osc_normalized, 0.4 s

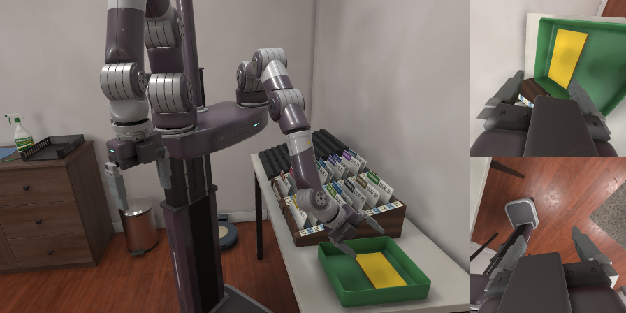R 216 -406 393, 0 0 -100, 0 -100 0, 94. L 541 59 126, 53 51 -68, -49 -47 -73, 94. Base. Camera 706 -679 671, -61 70 -37, 77 64 -5

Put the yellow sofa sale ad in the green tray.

[0.000, 0.000, 0.000, 0.000, 0.000, 0.000, -1.00, -0.243, -0.229, 0.321, 0.000, 0.000, 0.000, -1.00, 0.000, 0.000, 0.000]
